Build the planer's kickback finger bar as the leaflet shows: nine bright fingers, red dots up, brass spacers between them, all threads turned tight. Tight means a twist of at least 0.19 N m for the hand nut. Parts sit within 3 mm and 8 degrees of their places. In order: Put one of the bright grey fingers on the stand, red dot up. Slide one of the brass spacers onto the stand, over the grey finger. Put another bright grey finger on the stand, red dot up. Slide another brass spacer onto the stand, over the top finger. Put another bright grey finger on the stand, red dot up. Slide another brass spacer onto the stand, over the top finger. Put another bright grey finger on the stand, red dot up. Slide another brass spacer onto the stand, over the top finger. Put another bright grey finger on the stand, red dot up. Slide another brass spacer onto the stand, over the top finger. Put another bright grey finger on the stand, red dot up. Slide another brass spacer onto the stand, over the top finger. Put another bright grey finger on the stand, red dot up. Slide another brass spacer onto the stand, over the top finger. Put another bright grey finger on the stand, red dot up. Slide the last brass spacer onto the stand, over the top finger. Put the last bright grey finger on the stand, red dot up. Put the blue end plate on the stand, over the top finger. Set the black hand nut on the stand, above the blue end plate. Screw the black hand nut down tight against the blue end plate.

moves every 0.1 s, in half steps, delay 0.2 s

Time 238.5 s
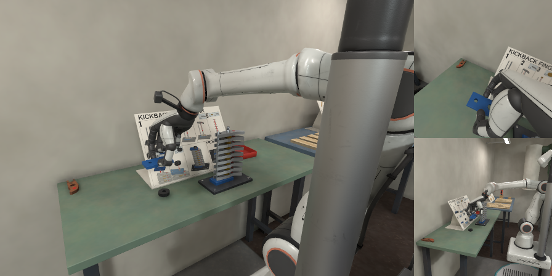C517 R465570415481596481442505581021t524538655i524596656m509564589r486560580l469559573e569504325

R572428590
R577434587
R585440582501502498500
R597444579
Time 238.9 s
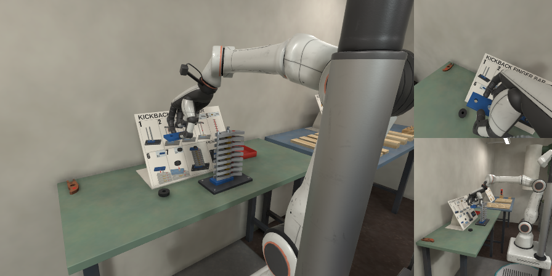C517 R480554435481596481442505581021t524538655i524596656m509564589r485561580l469559573e559501328

R604454569
R610464562
R614476551501502498500
R606486536
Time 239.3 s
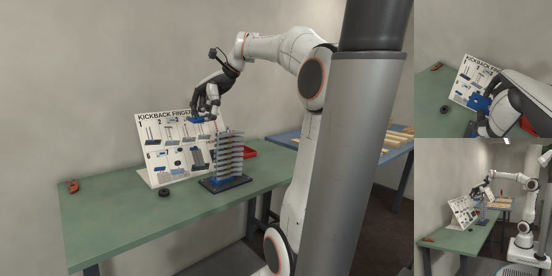C517 R501544451481596481443505582021t524538655i524596656m509564589r485561580l469559573e553500337

R582494520
R557500512
R530502505
hold
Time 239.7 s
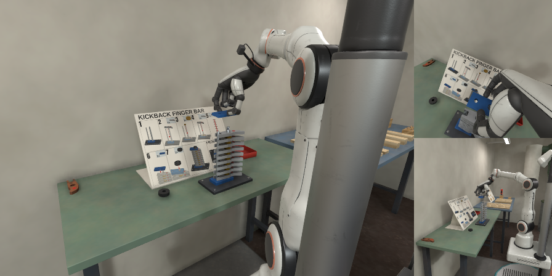C517 R520541457481596481444505582021t523538655i524596656m509564589r485561580l469559573e552500343

hold
hold
hold
hold
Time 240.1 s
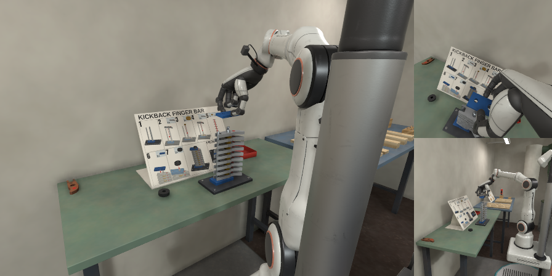C517 R523541458482596481444505582021t523538655i524596656m509564589r485561580l469559573e552500344

hold
hold
R501498498
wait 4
R490508484498500499500
R481518473496500501500
R480524471496498501500
R485528474496498501500
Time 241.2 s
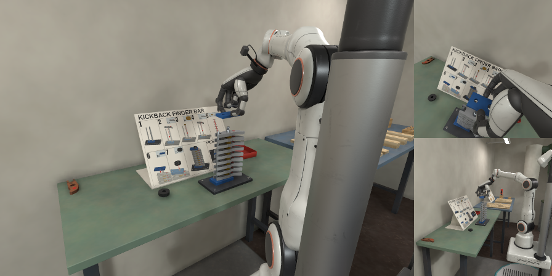C517 R522542457482596480444506582021t523538655i524596656m509564589r485561580l469559573e552500343

R492530485
R497530495498500499500
R500528500
R500524500
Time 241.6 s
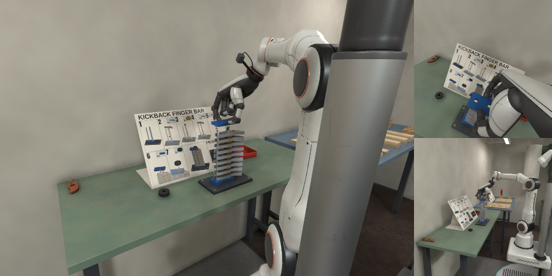C517 R519549451482596477443508582021t523538655i524596656m509564589r485561580l469559573e552500339

R500522500
R501520498
R501512498
hold
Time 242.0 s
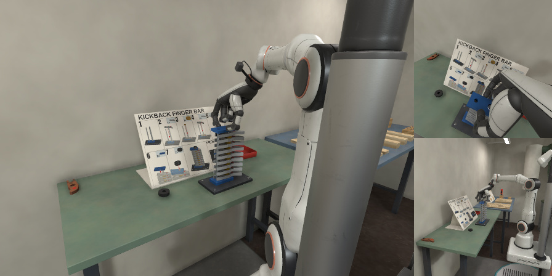C517 R518555451482596477443509582021t523538655i524596656m509564589r485561580l469559573e552500339

hold
R502502501t502514495i502488495
R502500501t501505499i501496499
Rt500499500i500501500
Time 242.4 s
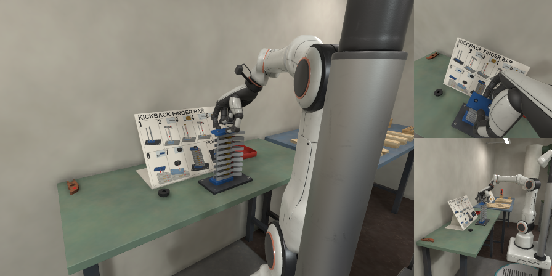C517 R518557451482596477443509582021t524538655i524596656m509564589r485561580l469559573e552500339

R502498501t499498500
R504498501t499497500i500502500
R504494501t499497500i500502500
R504472501i499502500
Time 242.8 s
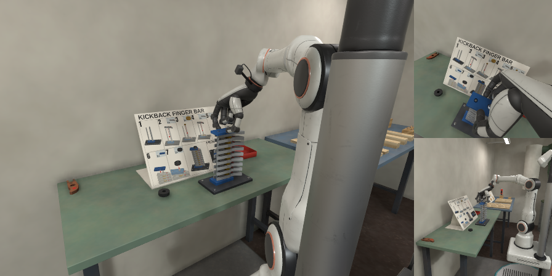C517 R519556451482596477443509582023t524537655i524598656m509564589r485561580l469559573e552500339

R502448501500502500500m500500501r500500501l500500501
R485426489503512499500t500499500m500499507r500500504l501497504
R461422477503522497500m500497510r501499506l500497508
R441448467504530495500m500498511r501495507l500499505
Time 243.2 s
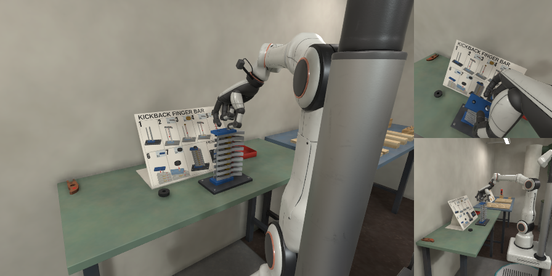C517 R519551452482596477444509582027t523534655i523600656m509564589r485561580l469559573e552500340

R432484462504536495500m500500508r500496506l501500503
R432508462506536495500m500501505r500499507l501500502
R437514466506536495500l501500502
R443520467504536495500m500500501r500500503l500500502
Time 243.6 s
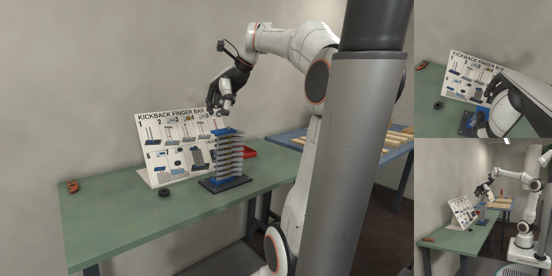C517 R508540446481597483463509593026t523533655i523600656m509561602r486556588l469556580e554501329

R446524470504534495500m500500501r500500501l500500503
R445532470504536495500
R445540470502538492500l501500502
R443552469501542492500l501499501
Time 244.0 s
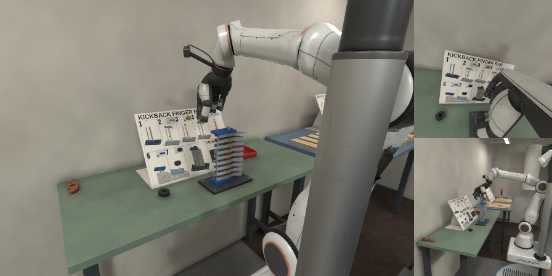C517 R495545439482598492490506599026t523533655i523600656m509562605r486557593l469556583e563503323

R440564471501546492500
R435586467497554489500
R429602465495560488500
R431610466495560488500
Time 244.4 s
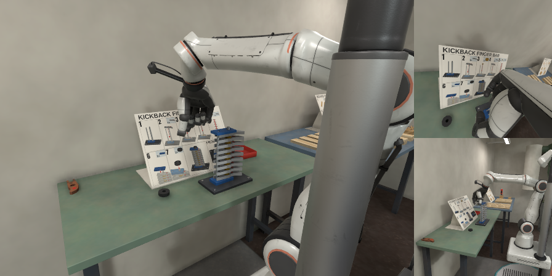C517 R483555433487599500522503598026t523533655i523600656m509562605r486557594l470555585e566502331

R437610467493558487500
R448612473491548489500
R462614482492536493500
R480596490494522498500
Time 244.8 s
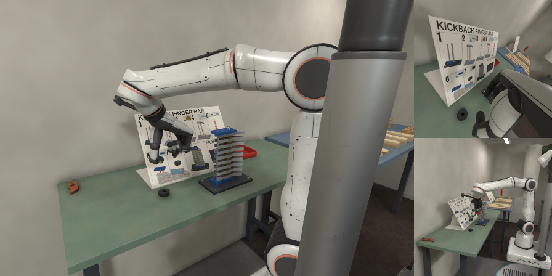C517 R469577426496600503562500578026t523533655i523600656m509562605r486557594l470555585e545500347

R495568496496508501500
R503534499
R504510499497500501500
hold
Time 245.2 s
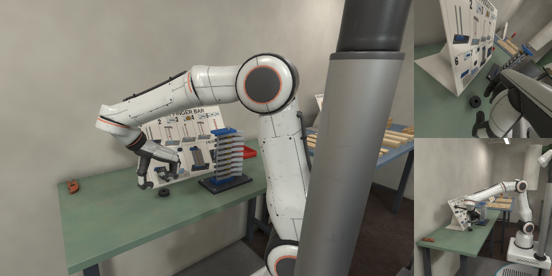C517 R463598423501600501575499566026t523533655i523600656m509562605r486557594l470555585e530503354

hold
hold
hold
hold
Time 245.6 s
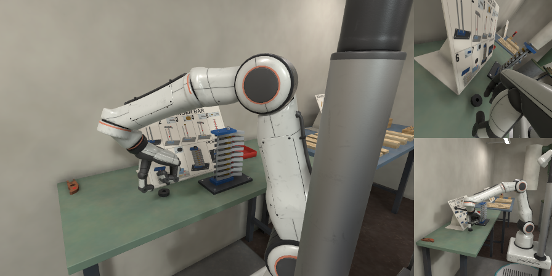C517 R463599423500600500575500566026t523533655i523600656m509562605r486557594l470555585e530503354

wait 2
R512514516500508500500
R519530531500514500500
R516544528500510500500
R508544513500504500500
R503538503
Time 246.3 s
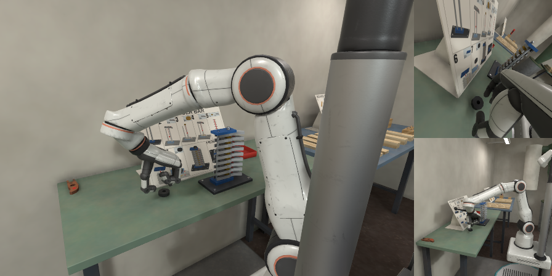C517 R465603426500600500579500562026t523533655i523600656m509562605r486557594l470555585e528504356

R502524501
R503510499
R503506499
hold
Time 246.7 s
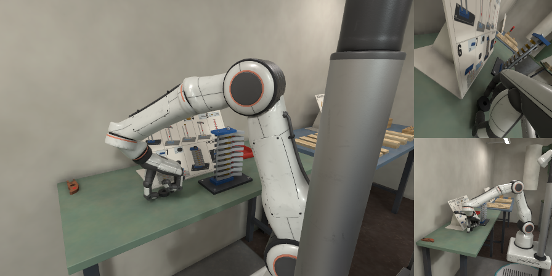C517 R466610428500600500580500560026t523533655i524600656m509562605r486557594l470555585e526505358

hold
Rt501506500i500496501
hold
R503506499
Rt500501499i500499500
Rt500506497i501493498m500500497r500501497l500501497
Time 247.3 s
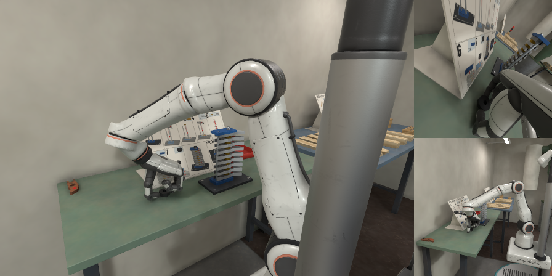C517 R466610428500600500580499560021t524537655i524597655m509562605r486557594l470555585e526505358

Rt501512496i502488496m500499495r500500496l501500496
R501498498t501513496i502487496r500500496l501501496
R501484498t501514496m500500495r499500496l501501496
R503466499i502487496m500500495r499500496l501501496
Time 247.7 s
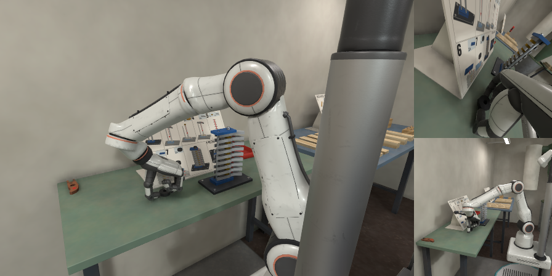C517 R466611428500600500580499560019t524538654i524596654m509562602r486557591l470556582e526505358

R504450499m500500496r500501496l500501497
R508430502500492500500m500500496r500501496l500501497
R514406509500478500500m500500496r500501496l500501497
R527386513500460500500m500500496r500501496l500501497
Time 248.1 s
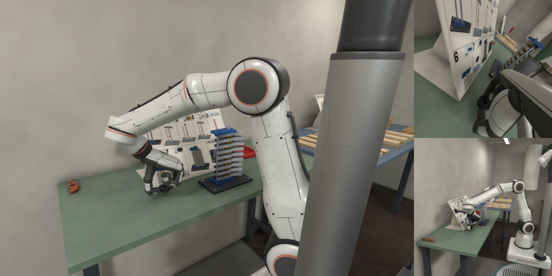C517 R466604428500600500580500560018t524539654i524596655m509561596r486557586l470557577e528504357

R540378519500442500500m500501497l500501497
R546378521500430500500m500502497r499502498l500501498
R547376523502426501500
R546384521502432501500
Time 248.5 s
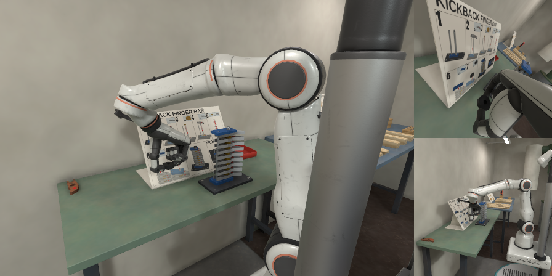C517 R471582431500600499559500581019t524539654i524596655m509562591r486559581l469559573e543500349

R540394519502438501500r500502499
R536406520502442501500
R534416519502446501500
R536426520503450503500
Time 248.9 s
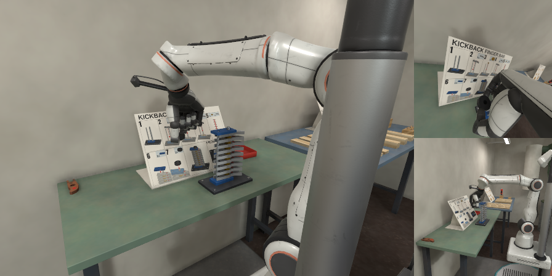C517 R481557435501600499510501599019t524539654i524596655m509563589r486560580l469559572e561501336

R534438517501454503500
R534448517502454501500
R534460519502456501500
R538468520502458501500
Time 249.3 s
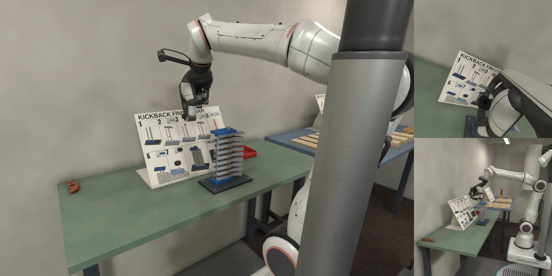C517 R488540439501600499471501596019t524539654i524596655m509563589r486561579l469559572e562502330

R538476520502458501500
R540482521499458502500
R543488522500456500500
R547496525500454500500
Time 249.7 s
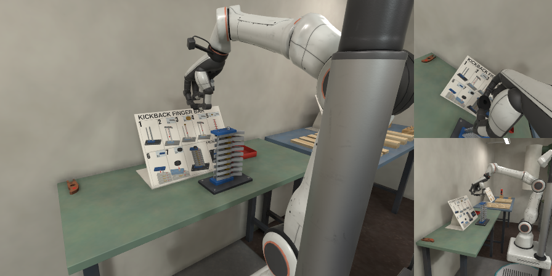C517 R495533444500600500442500581019t524539654i524596655m509563589r486561579l469559572e558501329

R547504525500454500500
R552514527498452499500
R556522528499450497500
R555532530499452497500
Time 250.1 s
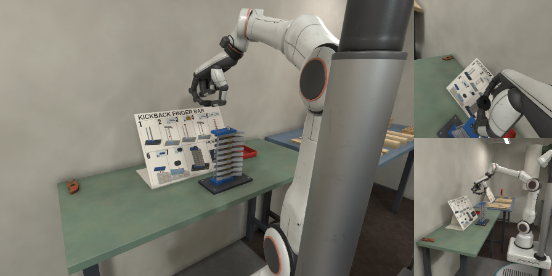C517 R505532449500600501418499557019t524539654i524596655m509563589r486561579l469559572e553500337

R555538530496454499500
R549538524496460499500
R536530518497472497500
R520518509497484497500
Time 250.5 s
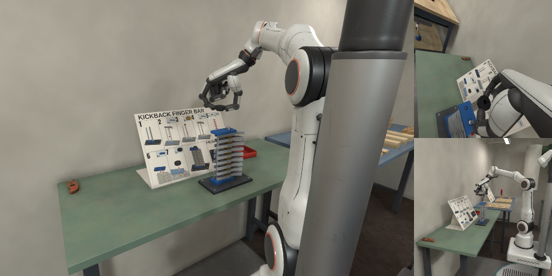C517 R516538455499600501403499523019t524539654i524596655m509563589r486561579l469559572e552500352

hold
R503502499499498497500
hold
hold
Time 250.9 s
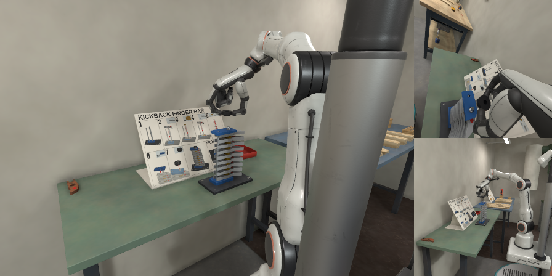C517 R522542458499600500400499509019t524539654i524596655m509563589r486561579l469559572e552501359

hold
hold
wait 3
R507514492
R511528487
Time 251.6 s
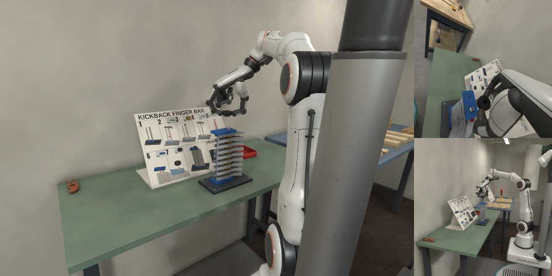C517 R522542458500600500400500509019t524539654i524596655m509563589r486561579l469559572e552501359

R510534488
R506530494
R503526497
R501520498
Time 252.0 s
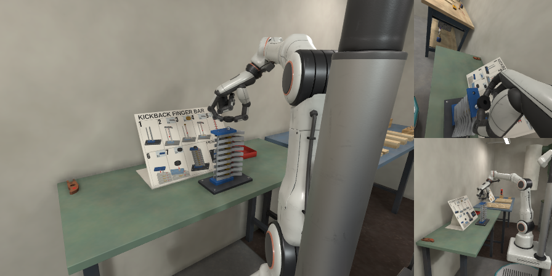C517 R524548456500600500400500509019t524539654i524596655m509563589r486561579l469559572e552501357

R501516498
R500512500
R500510500
hold
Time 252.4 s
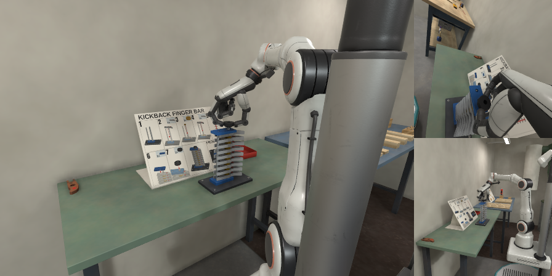C517 R524552455500600500400500509019t524539654i524596655m509563589r486561579l469559572e552501355

R498508499
R495508503
hold
R500504500
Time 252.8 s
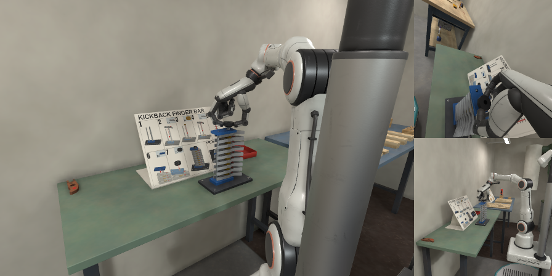C517 R524553456500600500400500509019t524538654i524595655m509563589r486561579l469559572e552501355

R505502497
R508502494
hold
hold
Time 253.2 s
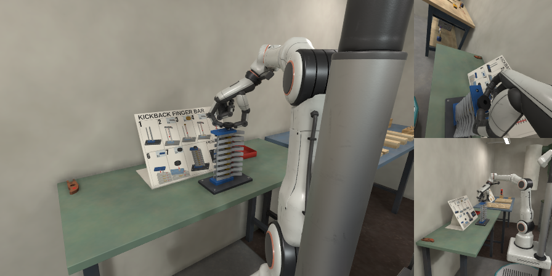C517 R523553455500600500400500509019t524539654i524596655m509563589r486561579l469559572e552501355

R504502499
R502502501500502500500
R502502501500514500500
R502502501500530500500
R503502499500548500500
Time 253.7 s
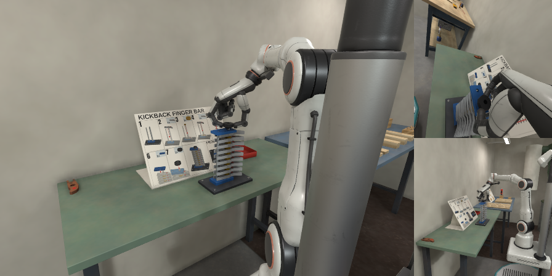C517 R523553455500600500400500509019t524539654i524596655m509563589r486561579l469559572e552501355

R504500499501560498500
R504500499503566499500
R504502499502568501500
R504502499502566501500
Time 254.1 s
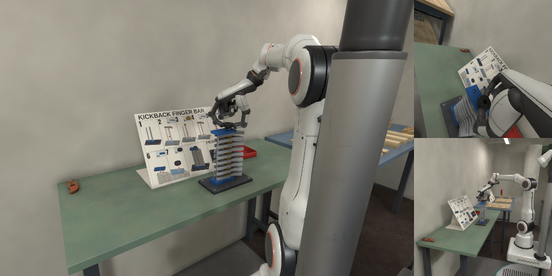C517 R524553455500600499409501541019t524539654i524596655m509563589r486561579l469559572e552500345

R502500501503562499500
R503502499503560499500
R503502499503556499500
R504502501503552499500
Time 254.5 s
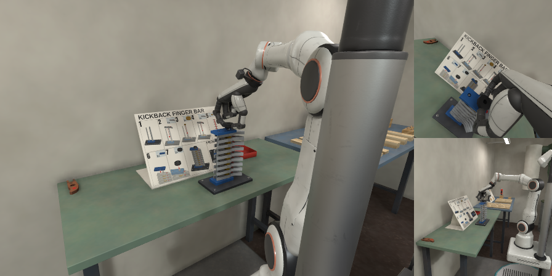C517 R524553455500600499439501579019t524539654i524596655m509563589r486561579l469559572e552501330

R502502501501550498500
R502502501501552498500
R502502501500554500500
R504502501500558500500
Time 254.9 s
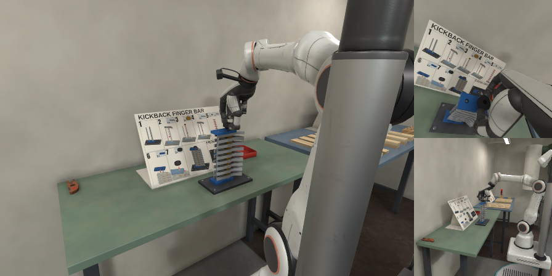C517 R524553455500600500476500597019t525539654i524595655m509563589r486561579l469559572e555502323

R504502501499560497500
R502502501499566497500
R502502501498566499500
R504504501498554499500
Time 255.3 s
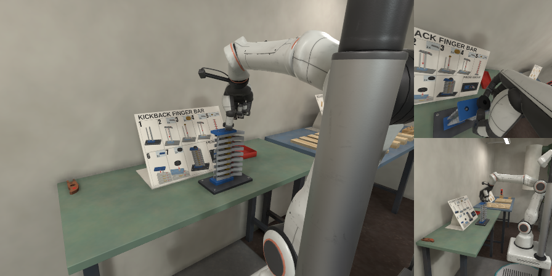C517 R524553455499600501519500598019t525538654i524595655m509563589r486561579l469559572e559502324

R504504501496536499500
R504502501496518499500
hold
hold
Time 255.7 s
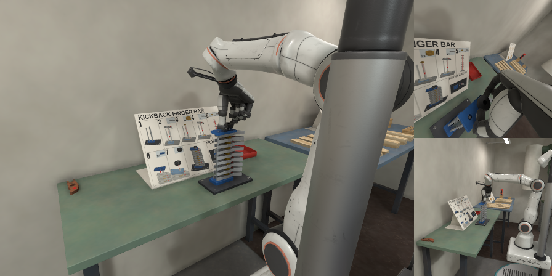C517 R524553454499600502555499583020t524538654i524594655m509563589r486561579l469559572e558501332

R504500501
R504496501
R504494501498500499500
R504492501
